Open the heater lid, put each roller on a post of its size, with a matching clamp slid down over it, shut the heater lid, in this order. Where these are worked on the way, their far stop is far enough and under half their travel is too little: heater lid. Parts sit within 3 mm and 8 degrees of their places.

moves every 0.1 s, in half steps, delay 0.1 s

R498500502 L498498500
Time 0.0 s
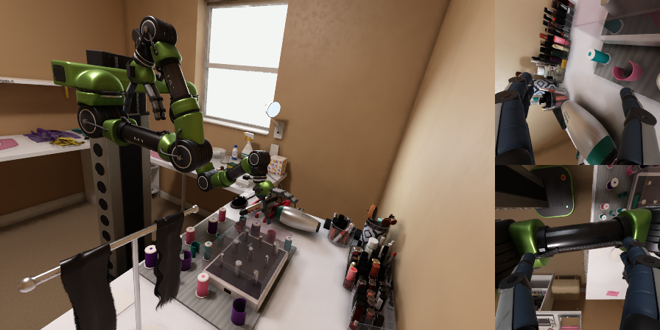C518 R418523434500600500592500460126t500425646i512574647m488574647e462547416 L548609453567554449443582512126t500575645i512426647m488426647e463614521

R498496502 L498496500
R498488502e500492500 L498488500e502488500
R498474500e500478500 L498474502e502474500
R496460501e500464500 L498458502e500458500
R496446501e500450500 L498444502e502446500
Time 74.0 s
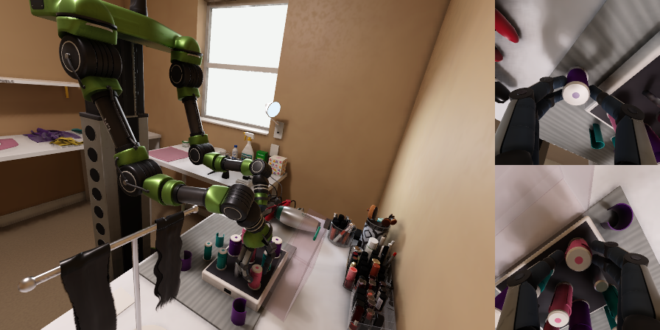C518 R522622380508598482415497448039t500471645i512528647m488528646e423572416 L525628451499600500511500401029t500523645i512477646m488477646e452578517

R498464500 L498470500
R498446500 L497440497
R495438503500498498500t500495500i500504500m500505500 L496412489
R475444509500492498500t500494500i500506500m500506500 L492392471
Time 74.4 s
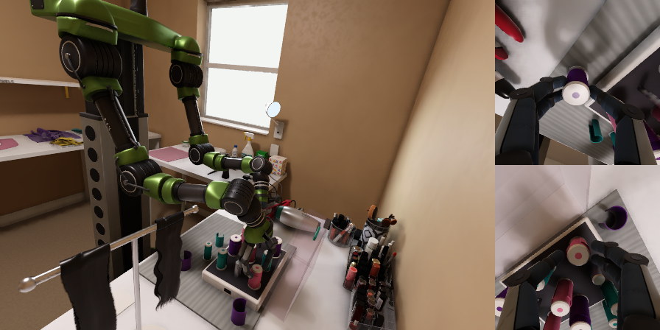C518 R522615380509598482415498448041t500470645i512529647m488528646e423572416 L525622450500600500511500401029t500523645i512477646m488477646e452578516

R449456519497486497500 L486384452
R418472530496478493500 L481388428502500500500
R393480537494470491500 L474400407
R376490543494464489500 L471414392
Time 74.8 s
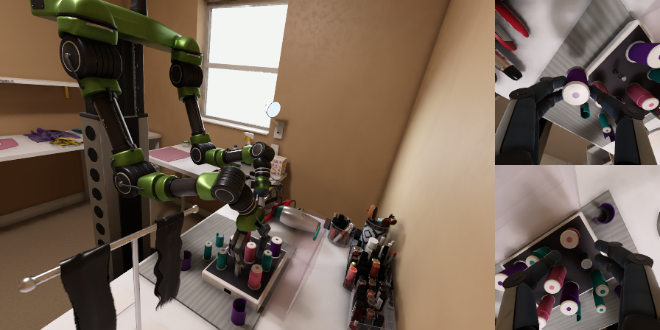C518 R512610384513597481420499440051t500465645i512534647m488533646e414576419 L523605441500600501511501401029t500523645i512477646m488477646e456575510

R369494546492460490500 L466430380
R365502547491458488500 L465446373
R365506549491458488500 L464460367
R367512547491458488500 L463472365500500500500
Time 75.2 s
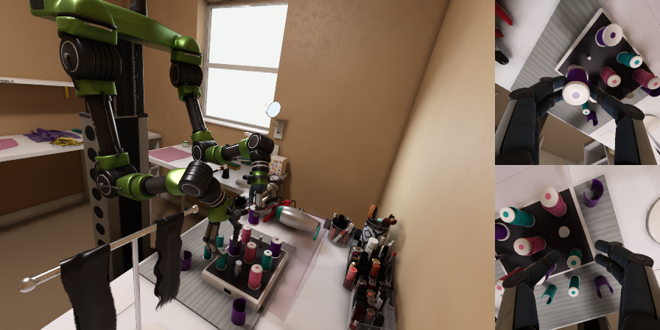C518 R492610391524595480435501424051t500465645i512534647m488533646e394583427 L518596422500600501511501401029t500523645i512477646m488477646e460569498

R369516548492458490500 L463484363
R375524545492462490500 L461498363
R386530541494466491500 L462512367
R411532533494474493500 L466532378
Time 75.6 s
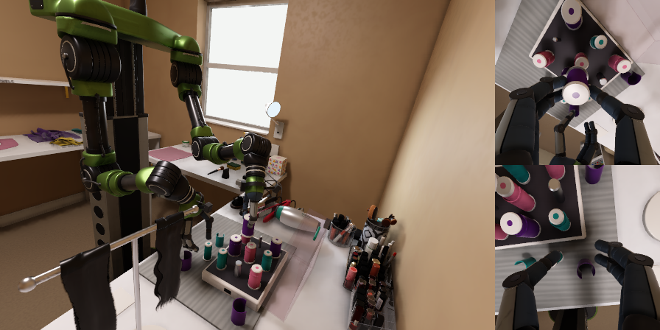C518 R473613398534592482453501412051t500465645i512534647m488533646e375584437 L512595401499600502511502401029t500523645i512477646m488477646e461560485

R436528526497482495500 L472548398
R463520516 L481554430
R481512508500494498500 L490552463
L496538489
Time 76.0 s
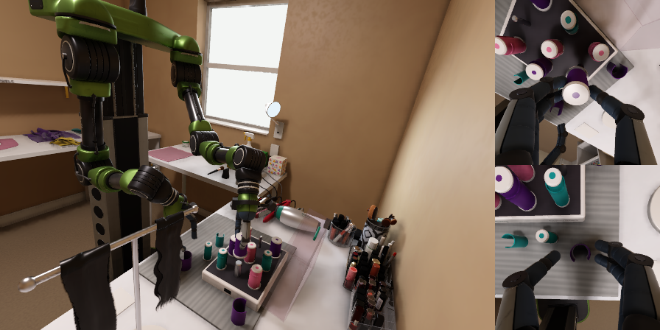C518 R465617401538591484460500408051t500465645i512534647m488533646e368582443 L509602387499600502511502401029t500523645i512477646m488477646e461554477

hold
L498510502500500500500
L498502502
R498498502
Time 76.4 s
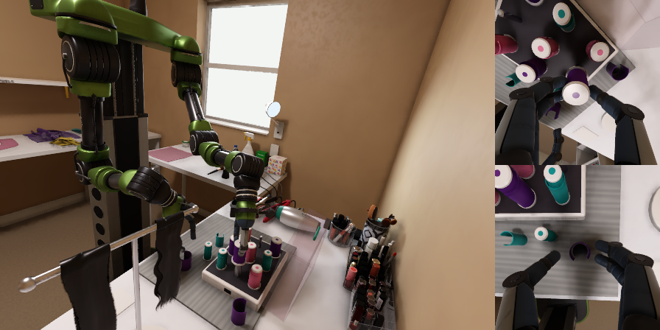C518 R465617401538591484460501408051t500465645i512534647m488533646e368582443 L508605386499600502511502401029t500523645i512477646m488477646e461554476

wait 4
L499498504
hold
hold
L501502504498500498500
L501508504
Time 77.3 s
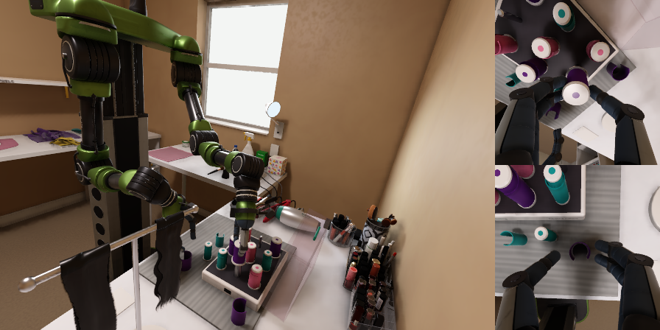C518 R465617401538591484460501408051t500465645i512534647m488533646e368582443 L508605387500600502511502401029t500523645i512477646m488477646e461554477

L501514504
L498520502
L498528502
L498536502
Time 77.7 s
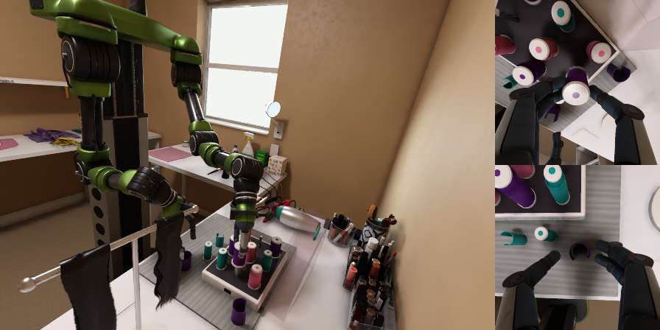C518 R465617401538591484460501408051t500465645i512534647m488533646e368582443 L509608387500600501511501401029t500523645i512477646m488477646e461554477

L498546502
R498502502 L498552502
R497514503 L498548502
R495530503 L498538502
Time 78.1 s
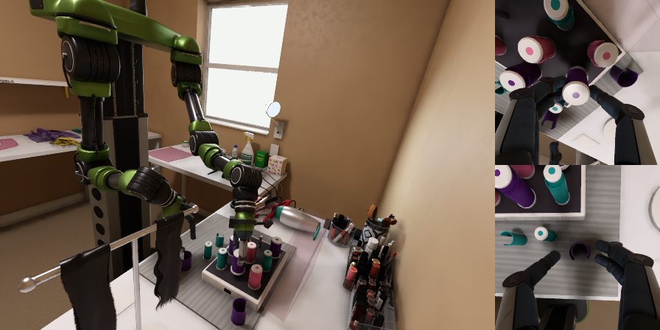C518 R465618401538591484460501408051t500465645i512534647m488533646e368582443 L509616387500600501511501401029t500523645i512477646m488477646e461554477

R495548503498500500500 L498524502
R495558503 L498514502t500494499i500506499m500506499
R495558503 Lt500498500i500502500m500502500
R497550503t500504500i500496500m500496500 Lt500501500i500499500m500499500
